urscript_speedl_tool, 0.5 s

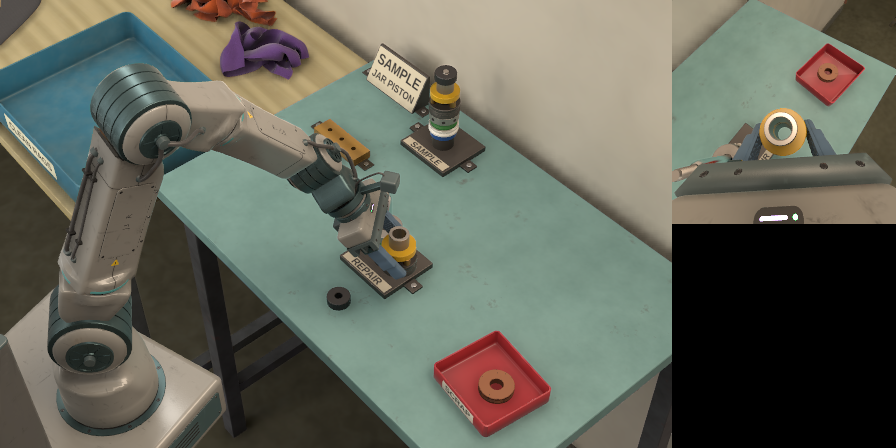R 50 1309 1157, 57 82 -9, -17 1 -98, 57. Camera 1455, -3 73 68, 100 4 0

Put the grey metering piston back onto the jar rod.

speedl(in_tool([0.044, -0.151, -0.152, 0.05, 0.00, -0.09]), a=5)
rq_move(146)
